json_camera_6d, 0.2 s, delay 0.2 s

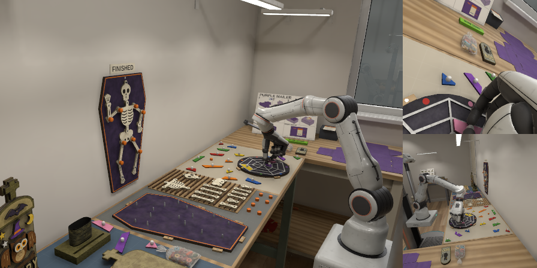R 363 145 1801, -7 96 27, 76 -12 64, 0, tips 24 52 154, 26 80 156, 9 64 89, -15 61 79, -31 60 72. Base. Camera 641, 5 -96 -28
{"arm": {"position": [0.363, 0.145, 1.801], "rotation": [-0.649, -0.251, 0.718, 0.757, -0.124, 0.641], "gripper": 0.000, "thumb": [0.024, 0.052, 0.154], "index": [0.026, 0.080, 0.156], "middle": [0.009, 0.064, 0.089], "ring": [-0.015, 0.061, 0.079], "little": [-0.031, 0.060, 0.072]}, "base": [0.000, 0.000, 0.000]}

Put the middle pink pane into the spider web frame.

{"arm": {"position": [0.362, 0.154, 1.803], "rotation": [-0.649, -0.251, 0.718, 0.757, -0.124, 0.641], "gripper": 0.000, "thumb": [0.025, 0.056, 0.153], "index": [0.027, 0.077, 0.154], "middle": [0.009, 0.064, 0.089], "ring": [-0.015, 0.062, 0.079], "little": [-0.031, 0.060, 0.072]}, "base": [0.000, 0.000, 0.000]}
